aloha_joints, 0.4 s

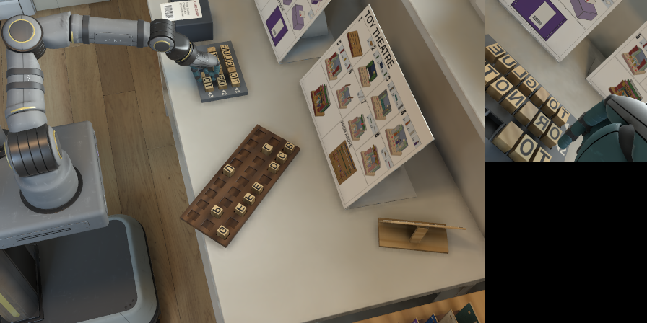R joints -93 67 -87 105 74 44 -8, 499 225 60, 0 1 -100, 100 -9 0, 14, tips 12 20 104, 13 58 105, 5 36 60. Torso joints 403. Base. Camera 290 -796 1255, 16 52 -84, 97 -26 3
[-1.621, 1.173, -1.510, 1.841, 1.288, 0.769, -0.133, 0.18, 0.012, 0.020, 0.104, 0.013, 0.058, 0.105, 0.005, 0.036, 0.060, 0.403, 0.000, 0.000, 0.000]

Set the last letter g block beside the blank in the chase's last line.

[-1.597, 1.094, -1.588, 2.114, 1.316, 0.718, -0.266, 0.18, 0.012, 0.020, 0.104, 0.013, 0.058, 0.105, 0.005, 0.036, 0.062, 0.403, 0.000, 0.000, 0.000]
